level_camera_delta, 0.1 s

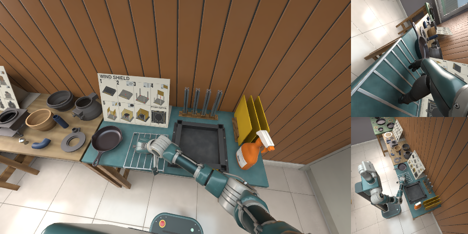R -156 728 333, 4 92 38, -100 0 10, 87, tips 15 -4 125, 24 98 125, 6 98 126, -10 40 66, -22 39 59. Base. Camera 1560, 0 79 61, 100 0 0

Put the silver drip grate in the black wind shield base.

R501507500500500500499t501501500i500500500m500500500r500500500l500500500
